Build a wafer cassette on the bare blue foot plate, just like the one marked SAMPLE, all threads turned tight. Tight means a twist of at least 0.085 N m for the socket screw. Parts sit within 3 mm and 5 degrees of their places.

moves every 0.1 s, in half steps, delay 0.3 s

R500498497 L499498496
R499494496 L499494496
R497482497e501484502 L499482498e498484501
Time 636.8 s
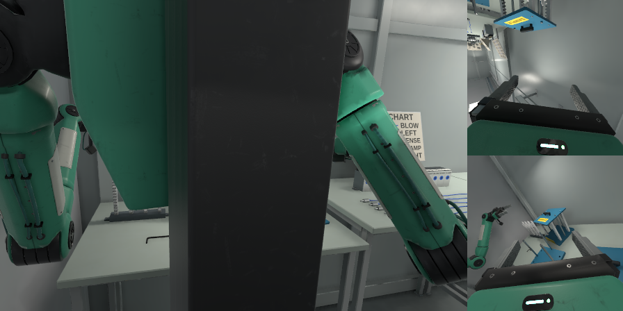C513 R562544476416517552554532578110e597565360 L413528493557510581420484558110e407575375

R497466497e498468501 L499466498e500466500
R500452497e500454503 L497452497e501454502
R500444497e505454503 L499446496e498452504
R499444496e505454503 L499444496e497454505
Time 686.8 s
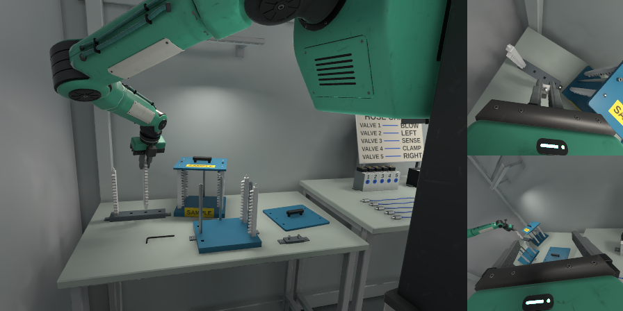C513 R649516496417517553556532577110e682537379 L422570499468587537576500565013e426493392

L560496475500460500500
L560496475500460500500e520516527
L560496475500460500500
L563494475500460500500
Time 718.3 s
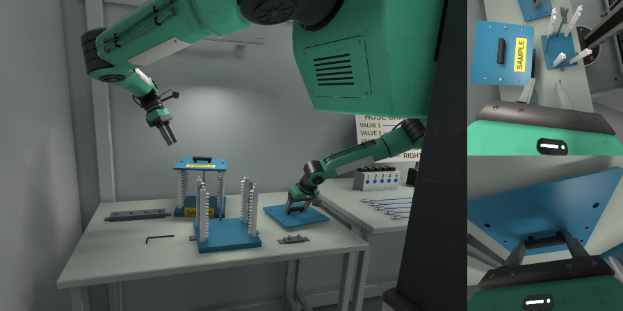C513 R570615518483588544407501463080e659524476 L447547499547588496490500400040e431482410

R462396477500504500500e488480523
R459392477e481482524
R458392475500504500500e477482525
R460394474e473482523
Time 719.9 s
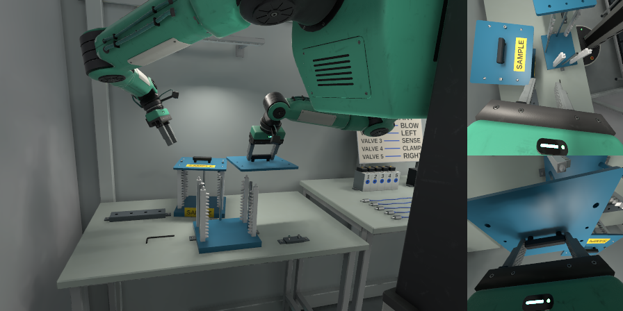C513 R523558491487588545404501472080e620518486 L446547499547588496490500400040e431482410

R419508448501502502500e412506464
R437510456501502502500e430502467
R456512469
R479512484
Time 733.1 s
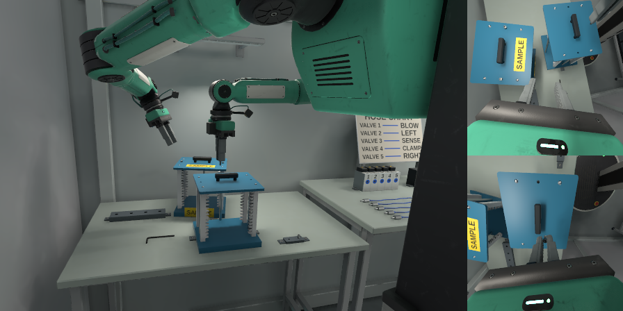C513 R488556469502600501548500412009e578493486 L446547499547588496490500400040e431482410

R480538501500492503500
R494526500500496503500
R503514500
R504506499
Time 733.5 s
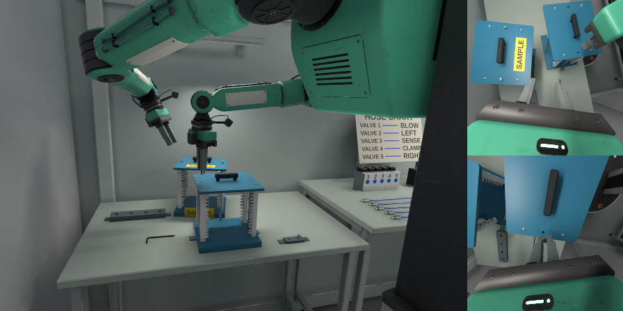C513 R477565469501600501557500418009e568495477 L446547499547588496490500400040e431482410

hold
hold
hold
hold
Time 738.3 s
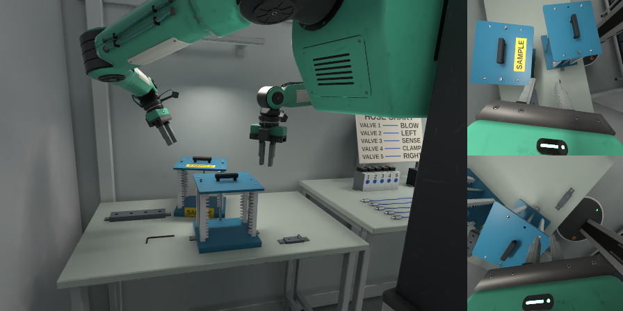C513 R536561470499600501590501456020e624492501 L447547499547588496490500400040e431482410

R552600500500474500500
R552602500503474500500
R554602499501474502500e525528484
R551600499500476500500
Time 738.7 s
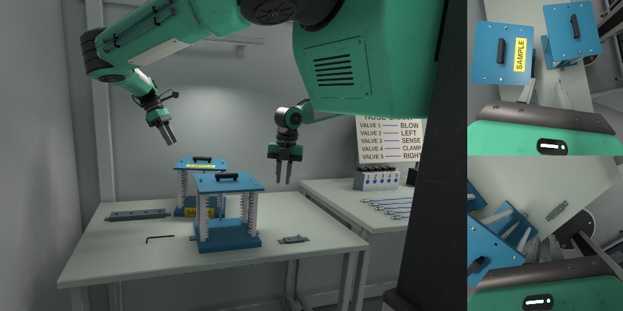C513 R549579470500600500597500474020e634498499 L446547499547588496490500400040e431482410

R547596500500478500500
R538588499500482500500
R528568500501488502500
R514548498501492502500
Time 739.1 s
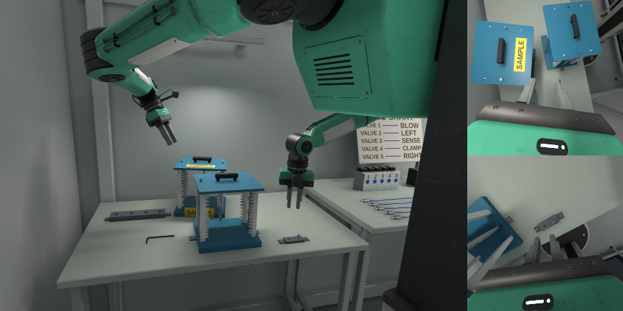C513 R559600470500600500600500492020e638505495 L447547499547588496490500400040e431482410

R507528499
R502512499
hold
hold
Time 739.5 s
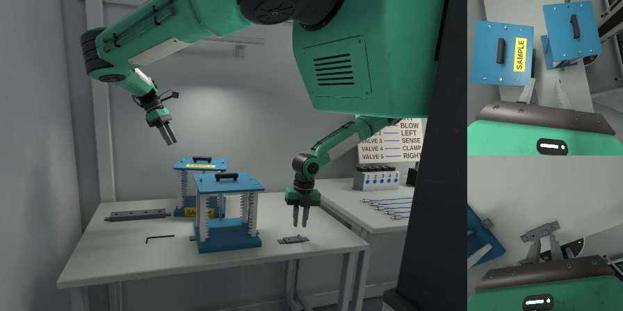C513 R564614470500600500600500501020e639509492 L447547499547588496490500400040e431482410

R502498499
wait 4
R502500499
hold
hold
hold
R500504497
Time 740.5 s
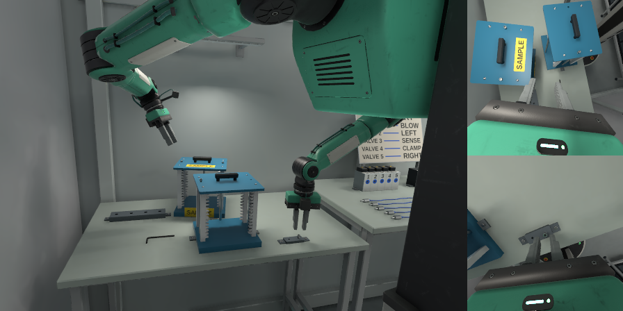C513 R564615471500600500600500501020e639510492 L447547499547588496490500400040e431482410

R500510497500500497500
R502516499
R502520499
R502520499
R502518499
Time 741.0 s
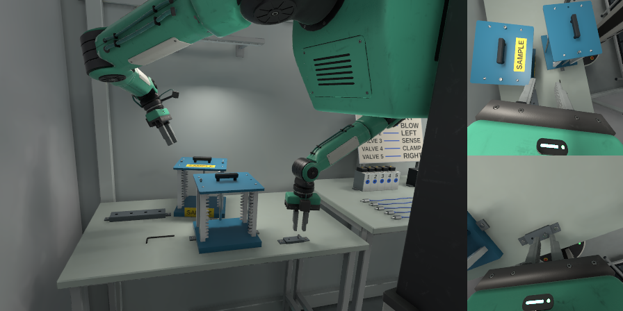C513 R564617470501600500600499501020e637511492 L447547499547588496490500400040e431482410

R502514499
R502508499
R502502499
R502500499
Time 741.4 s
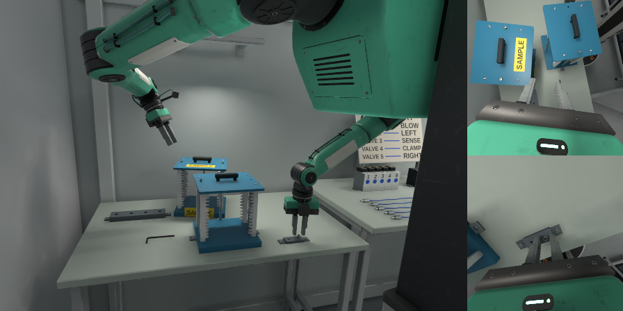C513 R564621470501600500600499501020e636513490 L447547499547588496490500400040e431482410

R502500499500500500480
hold
R502498499
hold
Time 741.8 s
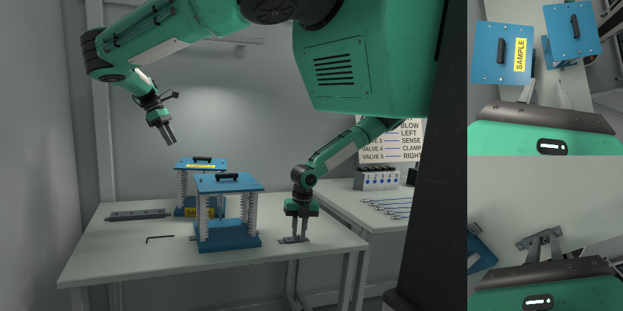C513 R564622470501600500600499501020e636513490 L447547499547588496490500400040e431482410

hold
hold
R502492499 L505498496498494501480
R502486499 L508500494498486501500
R500472500500498500500 L512502490498478504500
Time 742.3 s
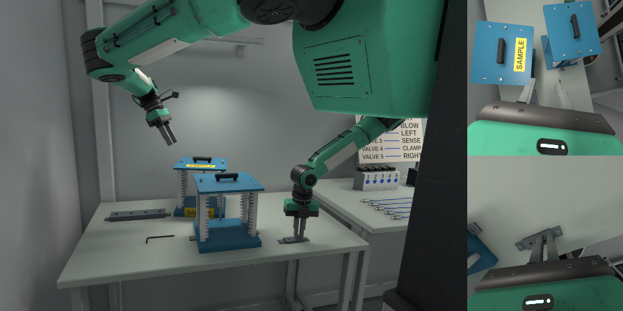C513 R564622470501600500600499501009e636513490 L447547499547588496490500400040e431482410

R499456498500496500500 L514504488500470506500
R493434501500488500500 L515504487498464507500
R486418502500480500500e492450531 L517506486498462507500e483494470
R479404502500472500500 L518506487498460507500
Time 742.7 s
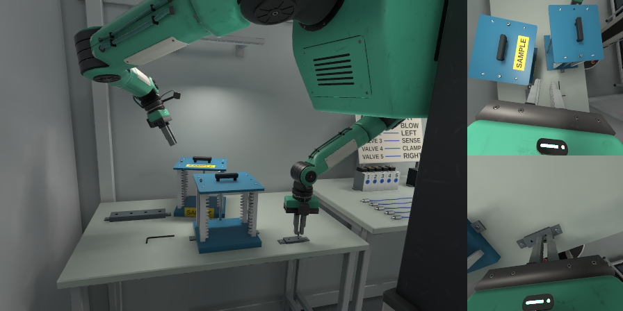C513 R564616470501600500600499502009e637511492 L448548498545589501505499400020e428482405

R477396504502466499500 L515506487498460507500
R475392505500462497500 L516506484498462507500
R473390505499462498500 L517504483498462507500
R471394503500462500500 L516504484498462507500
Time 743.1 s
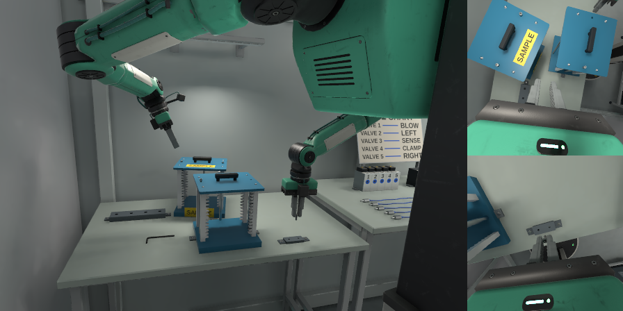C513 R559598471501600501598499521009e636499498 L451550496538592512533498406020e424481397

R468398506500462500500 L517506486496462508500
R458412509500462500500 L516506484496460508500
R442430512500462500500e445448512 L516504484497460505500
R422454516500462500500 L514506483495460504500
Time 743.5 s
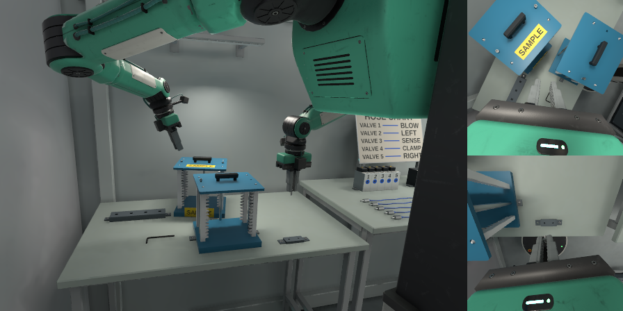C513 R553575473501600501588498547009e632485504 L454551493529594519558499419020e422480392

R409472519500464500500 L514506483493462504500
R405484518500466500500 L517506483493462504500e501494507
R409490519501468502500 L517504483493462504500
R429500515501474502500 L519504482493460504500
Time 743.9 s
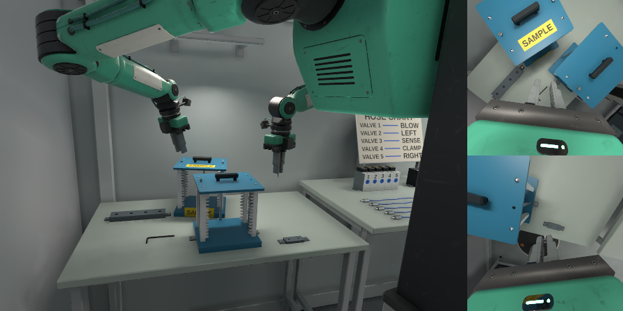C513 R537565476502600501572498569009e618477505 L457553489519595523579499439020e421479389

R451506510500482503500 L519504482493460504500
R475510505500490503500 L519506482494462502500
R493512501 L519506482494462502500
L519504482493460504500
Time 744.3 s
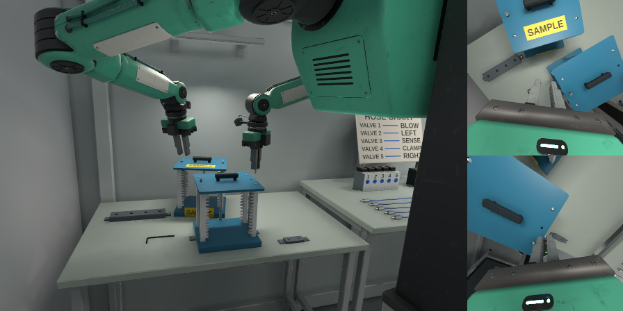C513 R521565480502600501558498582009e604477502 L460554486511597522593498463020e421479389

R503504500 L517504483493460504500
L517506480491460502500
L517506480493462501500
L517504480493462501500e506504513
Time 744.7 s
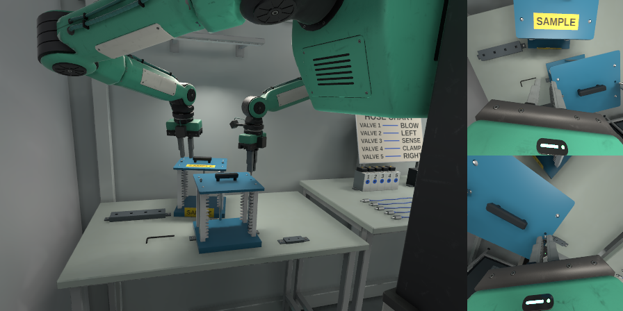C513 R520567480501600501556499583009e603479502 L463556483503598519600499491020e422480390

R503498497 L519504482493460501500e507502518
L519504482493460498500
L520506480495462497500
L520506480495462497500
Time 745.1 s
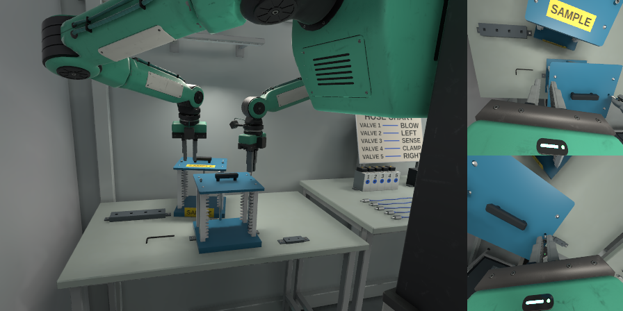C513 R520567480501600501556498583009e603479502 L466557479498599514598500520020e423481392

L520506480493462495500
L520504480493462495500
L520504480492462496500
L521504482493460498500
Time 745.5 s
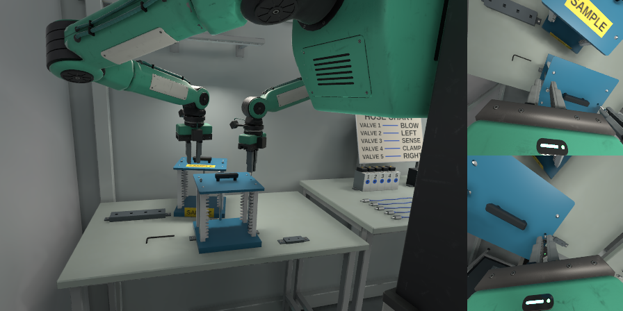C513 R520567480501600501556499583009e603479502 L470559475497600509589498547020e423483393

L521506482495460497500
L519508482495464497500e504508505
L517510483495468497500
L515512487496474498500
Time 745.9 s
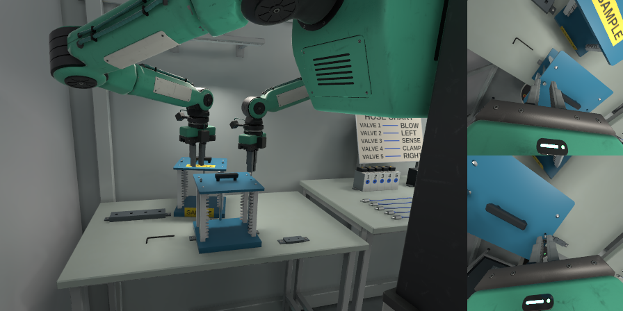C513 R520567480501600501556499583009e603479502 L473561471498600503572499570020e424486393

L512514490497482497500
L506512495499492498500
L503508497
hold
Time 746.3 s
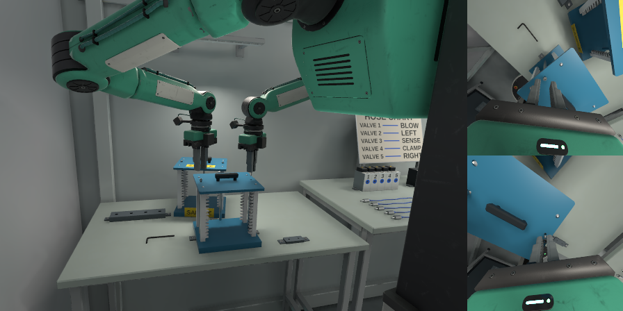C513 R520567480501600501556499583009e603479502 L476563469500600500557500582020e425488393

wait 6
L504496499
L506496500
hold
hold
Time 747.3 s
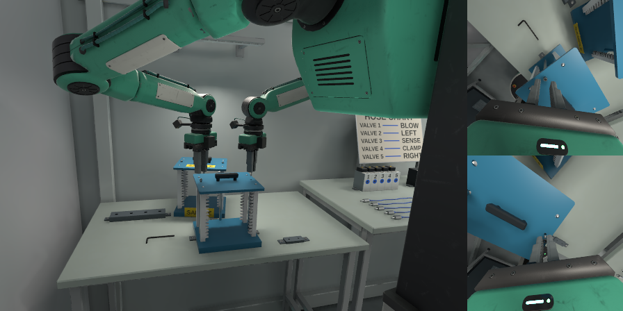C513 R520567480501600501556499583009e603479502 L476565469500600500556500583020e425489393

hold
R503500497 L503502497
R503504497 L503508497
R504510499 L504512499501498502500
R504512499 L503516500
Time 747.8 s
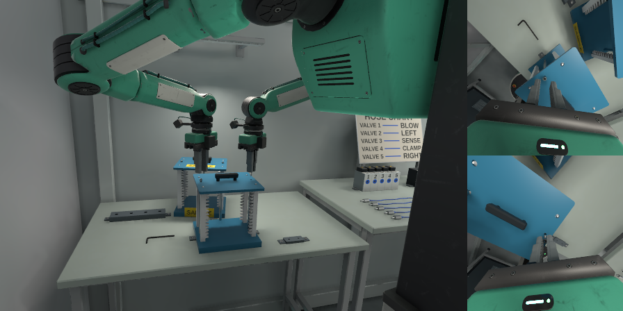C513 R520567480501600501556499583009e603479502 L476564469500600500556500583020e425489393

R504514499 L503518500501500502500
R504514499 L504518499
R503512497 L504514499
R502510499 L502510499
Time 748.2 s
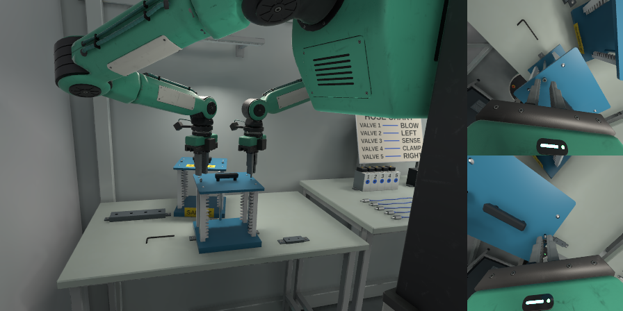C513 R520569480501600501556499583009e603481501 L476568469500600500555500583020e426491394

R502510499 L502506499
R503508500 L503504497
L504502499
R503500500
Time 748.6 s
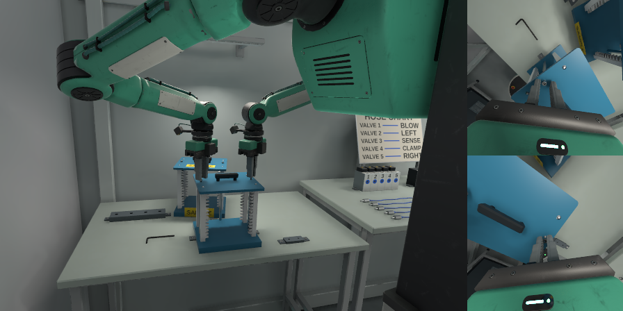C513 R520572480501600501556499583009e603482501 L476571469500600501556500583020e427492394

hold
hold
hold
L502498499500500500480
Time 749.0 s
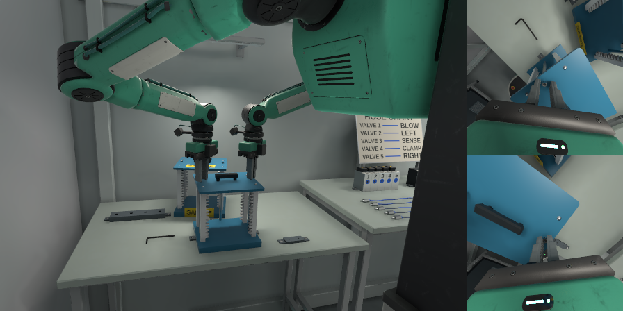C513 R520573480501600501556499583009e603483501 L477572469500600501556500583020e427492394

hold
hold
hold
R503500500500524500500 L504498502500524500500
R503500500501568502500e500510497 L503498500500570500500e499484511
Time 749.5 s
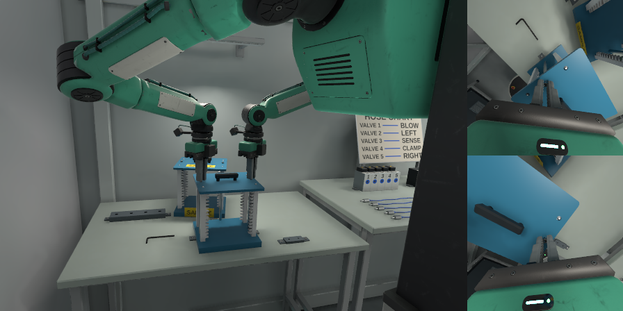C513 R520573480501600501556499583009e603483501 L476572469500600500556500583008e427492394

R503502500501602502500 L501498502500604500500
R503502500500614500500 L501498502500614500500
R503502500500616500500 L501500502500614500500e498480513
R503502500500614500500 L501500502500614500500
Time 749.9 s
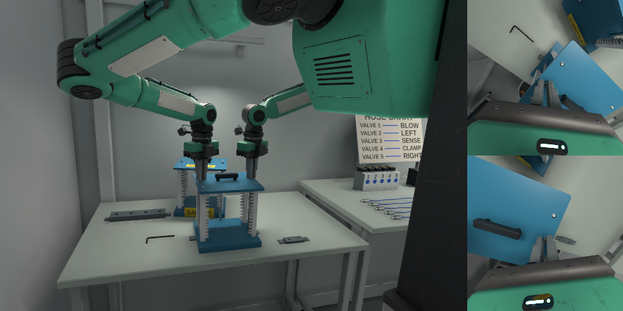C513 R520573480501600502585499553009e604485500 L476572468500600500585500553008e426489395

R503502500500614503500e508526494 L503500503501616502500
R503502500500616503500 L503500503501618502500
R503502500498616501500 L504500502500616500500e500478516
R503502500498616501500 L504500502500616500500
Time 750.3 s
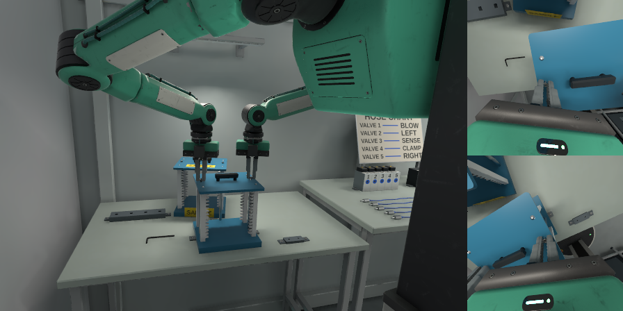C513 R520573480501600502596500473009e606490499 L476572468500600500596500473008e426486397

R503502500498616501500 L504500502500616500500
R503502500500616500500e505530488 L504500502500616500500
R501502502500616500500 L504500502500616500500
R501502502501616502500 L504500502500618500500e503482516
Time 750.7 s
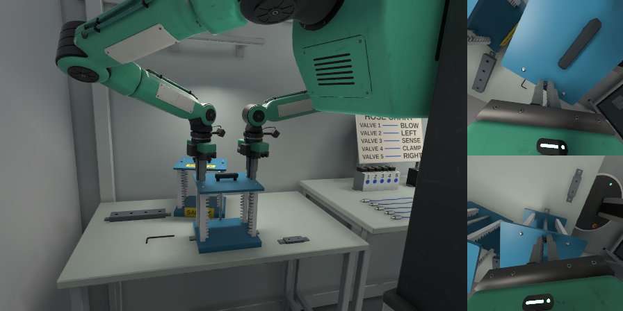C513 R520573480501600501545501411009e608497497 L476572469500600501545501411008e425481399

R501502502500616503500 L504500499500616500500
R503502503500618503500 L504500499500616500500e503480516
R503502503498616501500 L504500499500616500500
R503502503500616500500e504534481 L504500499500616500500
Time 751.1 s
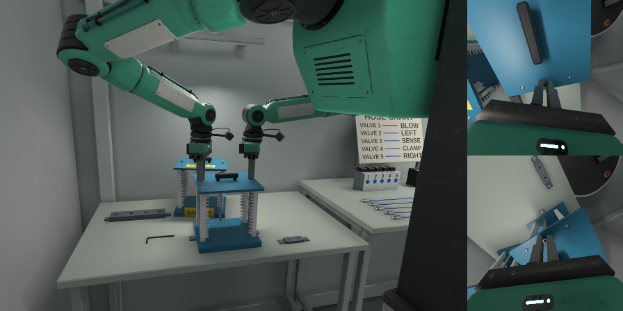C513 R520573480501600502464502407009e610503494 L476572469500600501464500407008e425478401

R503502503501616502500 L504500499500616500500
R503502503501616502500 L504500499498614501500e504484515
R503502503501616502500 L503500497498614501500
R504502505501616502500 L502500499500616500500
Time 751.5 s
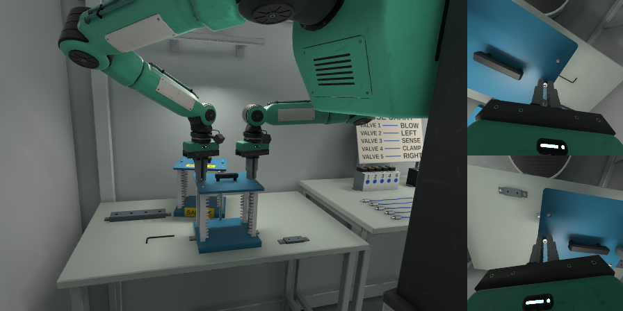C513 R520573480501600501407502465009e611511490 L476572469500600501406500465008e426474403

R504502505501590502511e502530477 L502500499500590500512e503486510
R504502505500546500500 L502500499498546501500
hold
R503498497
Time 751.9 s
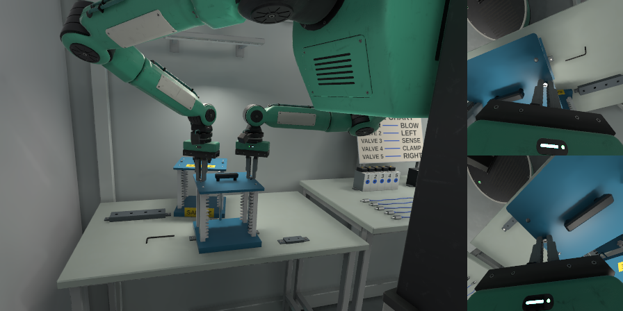C513 R520573480501600501408500539010e612519484 L476572469500600501408500540019e426471405

hold
hold
hold
hold
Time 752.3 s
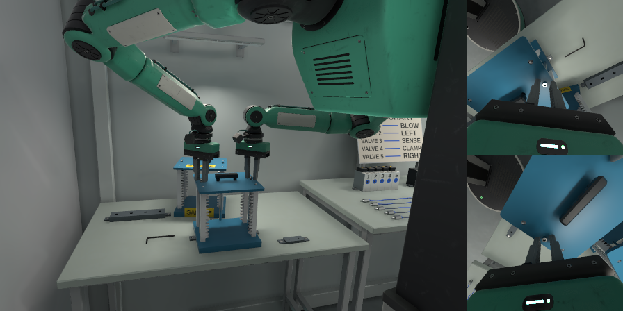C513 R520573481501600501411501545020e612519484 L476572469500600500411499545020e426470406

hold
R502498499500454500500 L503496497502454499500
R500496497500408500500 L503496497502408499500
R500496497501386502500e496456532 L502496496500386500500
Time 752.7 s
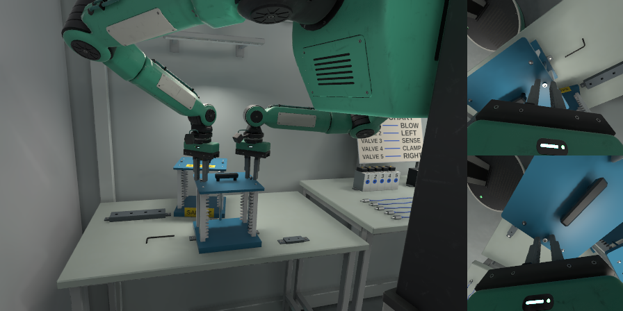C513 R520573480501600501411501545020e612519484 L476572469500600500411499545020e426470406

R502496496500384500500 L502496499501384502500
R504496499500386500500 L503498497501384502500e499516493
R503496497500386500500 L504498499500384500500
R502496499500384500500 L502498499500384500500e500516494
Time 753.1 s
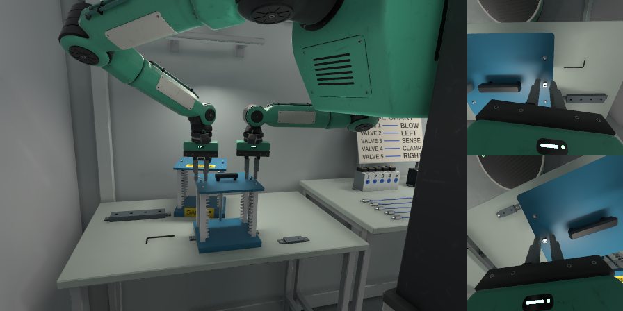C513 R520573480501600502404501473020e611512490 L476572469500600501404500474020e426474403

R502498499502384499500 L502498499500384500500
R502498499502384499500e487460519 L503498500503384500500
R503498497499384498500 L503500497500386500500
R503496500499384498500 L503498497500386500500e502516496
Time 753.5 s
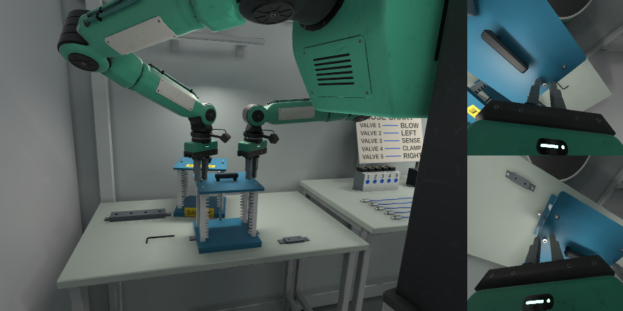C513 R520573480501600502455502411020e610504494 L476571469500600501455500411020e425477401

R504498499500384500500 L503498497500384500500
R504498499500384500500e489466512 L503498500501384502500
R502498499500384500500 L503498500502384499500
R502498499500386500500 L503498500502384499500e503518495
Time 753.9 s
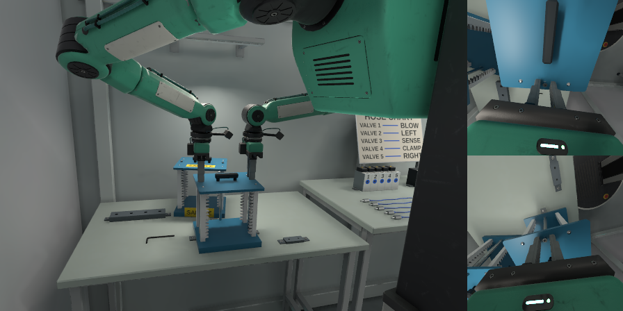C513 R520573480501600501536501407020e608497497 L476572469500600500535501406020e425481399

R503500497502384499500 L502500499500384500500
R503498500500386500500 L503498500500386500500
R503498500500386500500e488472508 L503498497500386500500e503520495
R503498500500384500500 L503498497501384502500
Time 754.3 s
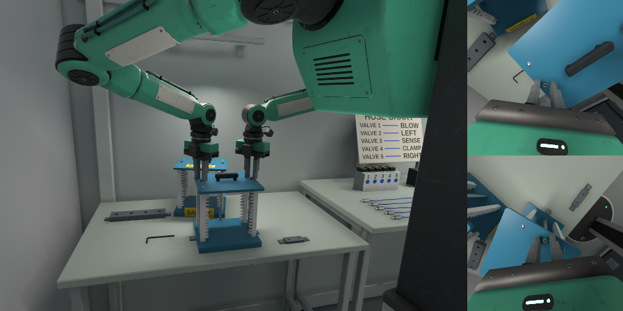C513 R520573480501600502593499464020e606491499 L476572469500600501593500464020e426485397

R503498497500384500500 L504498499501384502500
R503498497500384500500e488476505 L504498499502384499500e505520490
R504498499500392500500 L504498499502392499500
R503496500500432500500 L502498499500432500500
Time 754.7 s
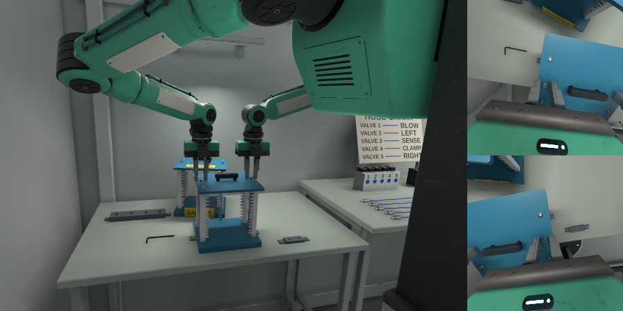C513 R520573480501600501590498544020e604485500 L476572469499600501590500544020e426489395

R503500500500474500500 L502500499500474500500
R502498499 L503498500
R502498499500500500480 L504498499500500500480
hold
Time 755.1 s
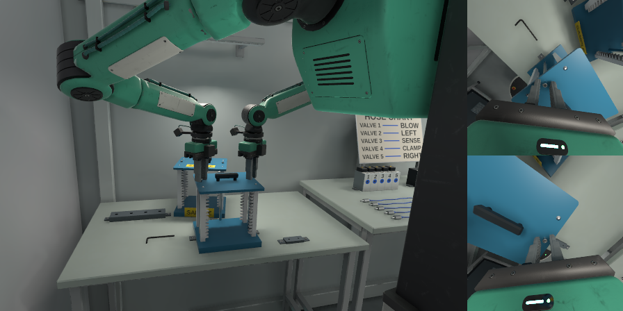C513 R520573480501600501556498583020e602482501 L476572469500600501556500583020e427492394

hold
hold
hold
hold
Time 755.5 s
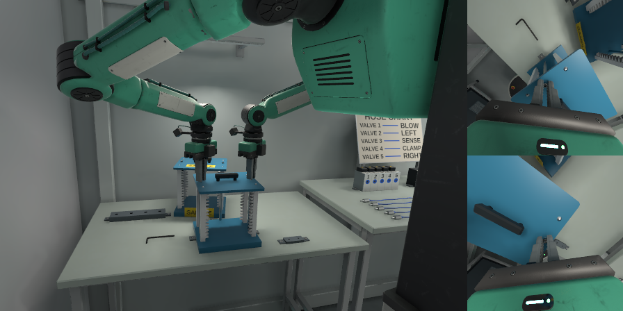C513 R520573480501600501556498583009e602482501 L476572469500600500556500583009e427492394

R503498500501546502500 L503496500500546500500
R503496500501594502500 L503496500500592500500e498480513
R503496497501614502500 L504496499500614500500
R503496497500616503500e505518496 L504496499500616500500
R503496497498614501500 L503496497500616500500
R503496497498614501500 L502496499500616500500e499478514
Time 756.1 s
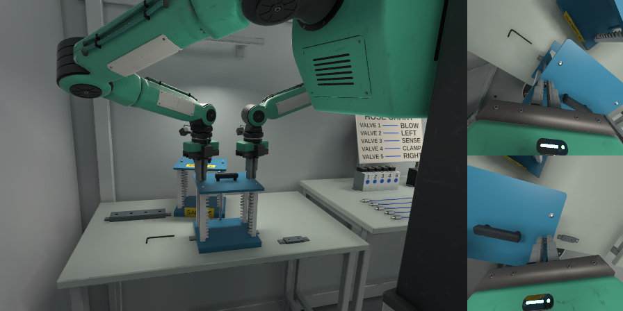C513 R520573480501600502590498544009e604485500 L476572469500600500590500544009e426489395

R500496497500616500500 L502496499500614500500
R500496497500616500500 L502496499501614502500
R500496497500614503500 L502496499501614502500e500478516
R500494497500614503500 L502496499500616503500
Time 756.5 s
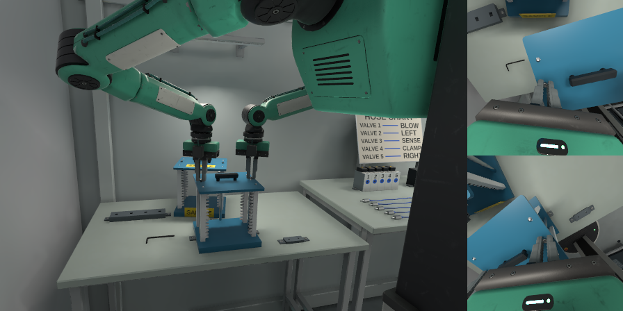C513 R520573480501600501593499463009e605490499 L476572469500600501593500463009e426485397

R500494497500616503500 L502496499500616503500
R500494497500616503500e507528489 L502496499498616501500
R500494497500616503500 L502496499500616500500
R500494497498614501500 L502496499500614500500e502480514
